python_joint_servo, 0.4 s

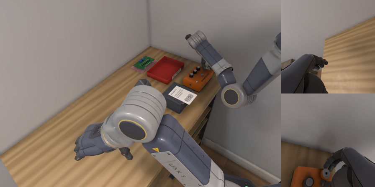R joints 3 24 47 87 -56 -99 81, 291 -516 76, 0 0 -100, -76 -64 0, 26, tips 15 26 125, 23 67 125, 6 67 126, -10 41 65, -21 39 60. L joints -4 42 -3 99 -2 -104 6, 552 154 277, 0 0 -100, -100 0 0, 96, tips 15 12 123, 21 -106 124, 4 -106 125, -13 -107 122, -28 -104 102. Torso joints 697. Base. Camera 375 325 697, 26 -66 -71, -96 -28 -9
right.servo_j([0.047, 0.423, 0.826, 1.512, -0.973, -1.729, 1.413])
right.gripper.move(0.026)
right.move_thumb(0.015, 0.026, 0.125)
right.move_index(0.023, 0.067, 0.125)
right.move_middle(0.006, 0.067, 0.126)
right.move_ring(-0.010, 0.041, 0.065)
right.move_little(-0.021, 0.039, 0.060)
left.servo_j([-0.067, 0.727, -0.059, 1.731, -0.037, -1.814, 0.104])
left.gripper.move(0.096)
left.move_thumb(0.015, 0.012, 0.123)
left.move_index(0.021, -0.106, 0.124)
left.move_middle(0.004, -0.106, 0.125)
left.move_ring(-0.013, -0.107, 0.122)
left.move_little(-0.028, -0.104, 0.102)
torso.move(0.697)
base.move(0.000, 0.000, 0.000)

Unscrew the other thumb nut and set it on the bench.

right.servo_j([0.045, 0.413, 0.823, 1.519, -0.962, -1.716, 1.392])
right.gripper.move(0.017)
right.move_thumb(0.015, 0.031, 0.125)
right.move_index(0.023, 0.063, 0.126)
right.move_middle(0.006, 0.062, 0.126)
left.servo_j([-0.067, 0.728, -0.059, 1.730, -0.036, -1.814, 0.104])
